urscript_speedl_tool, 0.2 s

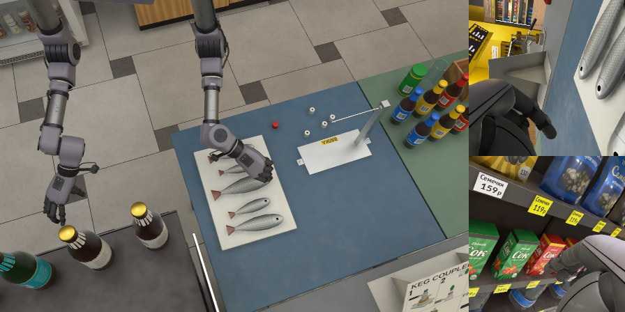R -504 1295 407, -2 98 -21, -43 -20 -88, 96, tips 15 -12 123, 26 105 124, 5 106 125, -16 106 122, -40 102 103. L 153 1239 529, 69 70 21, -44 17 88, 23, tips 15 -21 125, 23 -73 126, 5 -44 74, -11 -40 66, -27 -37 59. Base. Camera 1340, 3 91 42, 100 -3 0

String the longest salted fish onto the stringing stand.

speedl(in_tool([0.000, 0.000, 0.000, 0.00, 0.00, 0.00]), a=5) # right
rq_move(0) # right
set_thumb([0.000, 0.000, 0.000]) # right
set_index([0.000, 0.000, 0.000]) # right
set_middle([0.000, 0.000, 0.000]) # right
set_ring([0.000, 0.000, 0.000]) # right
set_little([0.000, 0.000, 0.000]) # right
speedl(in_tool([0.060, 0.021, 0.010, -0.09, 0.36, 0.00]), a=5) # left
rq_move(168) # left
set_thumb([0.000, 0.009, 0.000]) # left
set_index([0.001, -0.009, 0.001]) # left
set_middle([0.000, 0.000, 0.000]) # left
set_ring([0.000, 0.000, 0.000]) # left
set_little([0.000, 0.000, 0.000]) # left
set_base([0.000, 0.000, 0.00])
